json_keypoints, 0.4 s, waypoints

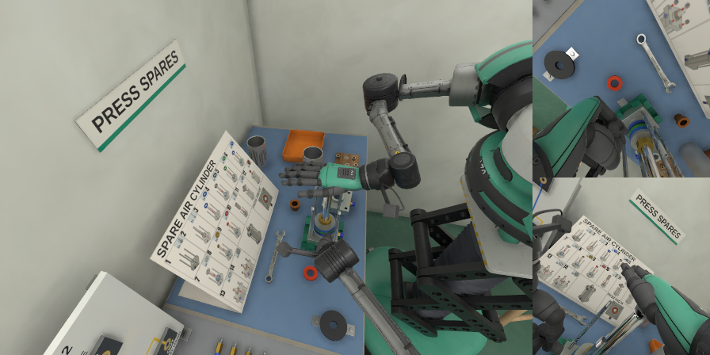R 460 62 191, 46 1 -89, 89 0 46, 30, tips 55 104 74, 27 143 97, 4 153 101, -18 144 98, -40 123 85. L 416 119 99, 2 -91 -41, 0 -41 91, 0, tips 21 -44 80, 18 -48 125, 6 -44 75, -10 -40 66, -22 -39 60. Base. Camera 426 465 729, 25 -63 -74, -96 -26 -10
{"right": {"points": [405.0, 60.6, 297.2, 438.1, 62.3, 179.2, 482.3, 62.2, 202.1], "thumb": [55.5, 103.6, 74.0], "index": [26.8, 143.3, 96.9], "middle": [4.1, 153.5, 101.5], "ring": [-17.6, 144.5, 97.8], "little": [-39.8, 122.8, 85.2]}, "left": {"points": [413.6, 228.3, 147.7, 416.3, 114.6, 108.2, 416.2, 122.7, 89.9], "thumb": [20.8, -44.2, 80.3], "index": [17.5, -48.3, 124.8], "middle": [6.2, -43.5, 74.6], "ring": [-10.2, -40.1, 65.9], "little": [-22.1, -38.5, 59.9]}, "base": [0.0, 0.0, 0.000]}

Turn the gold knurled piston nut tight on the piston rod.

{"right": {"points": [404.1, 61.4, 285.1, 436.9, 63.2, 167.0, 481.3, 63.2, 189.9], "thumb": [55.5, 103.6, 73.9], "index": [26.4, 142.7, 97.3], "ring": [-17.6, 144.6, 97.6], "little": [-39.8, 122.9, 85.0]}, "left": {"points": [413.6, 228.2, 147.7, 416.3, 114.5, 108.2, 416.2, 122.6, 89.9], "thumb": [21.4, -44.6, 80.1], "index": [17.5, -48.3, 124.9], "middle": [6.2, -43.3, 74.6], "ring": [-10.3, -40.1, 66.4], "little": [-22.3, -38.5, 60.1]}, "base": [0.0, 0.2, 0.000]}
